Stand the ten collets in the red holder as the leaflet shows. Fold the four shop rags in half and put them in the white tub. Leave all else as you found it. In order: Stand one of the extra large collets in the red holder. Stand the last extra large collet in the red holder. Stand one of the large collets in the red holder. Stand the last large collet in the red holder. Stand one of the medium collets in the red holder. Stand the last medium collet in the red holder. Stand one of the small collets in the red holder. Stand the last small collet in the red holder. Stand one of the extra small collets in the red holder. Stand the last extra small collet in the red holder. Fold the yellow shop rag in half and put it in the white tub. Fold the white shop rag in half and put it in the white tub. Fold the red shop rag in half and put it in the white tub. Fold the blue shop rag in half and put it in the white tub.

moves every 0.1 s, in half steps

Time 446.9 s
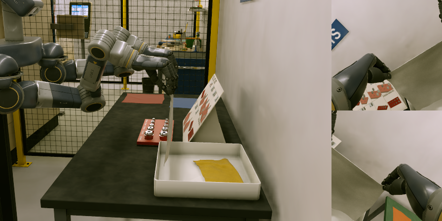C515 R507549507547588501588453502000t513540625i522549625m504552626r487547622l473549609e436568553 L510549560547588495412547510000t515459626i520447626m503453626r487453622l472451609e456551636

R523510498 L523510498
R525512499 L525512499500498500500
R526510497 L525510499
R525510499 L525508499
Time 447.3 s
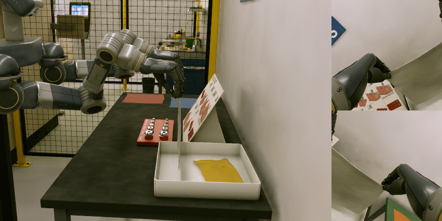C515 R513552507547589501588453502000t513540625i522549625m504552626r487547622l473549609e438569551 L516552560546588495412547509000t515459626i520447626m503453626r487453622l472451609e456553635

R525510499500502500500 L525510499
R525510499 L525512499
R525510499 L525510499e501500496
R528510497 L525510499501498498500
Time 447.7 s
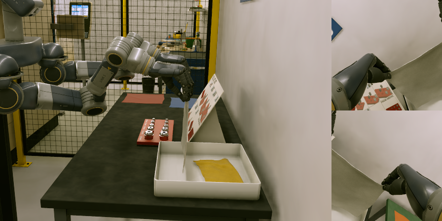C515 R520555507546589501589454501000t513540625i522549625m504552626r487547622l473549609e439570550 L522555560546589495412546509000t515459626i520447626m503453626r487453622l472451609e456554635

R526510497e504500495 L525508499
R525510499 L526510497
R525510499 L525510499
R525512499501502498500 L525510499
